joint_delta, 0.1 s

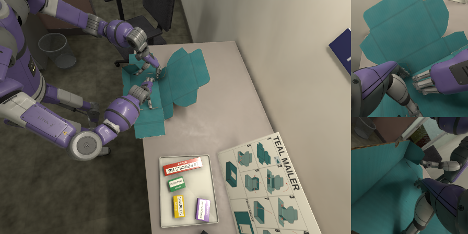R joints 70 37 -73 93 65 -39 -44, 499 -35 -3, 35 0 -94, 6 100 3, 96, tips 15 -37 105, 21 130 107, 4 130 108, -13 130 105. L joints 60 20 -43 97 30 -95 50, 495 64 54, -34 -12 -94, -94 -6 34, 96, tips 15 12 123, 21 -102 125, 4 -106 126, -12 -107 121. Torso joints 455. Base. Camera 480 -537 810, 15 40 -91, 98 -16 9

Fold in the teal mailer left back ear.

R496497496491500503494500t504503502i504495504m500500500r500500500 L502497500493499504498500t500499501i500496499m500500500r500500500
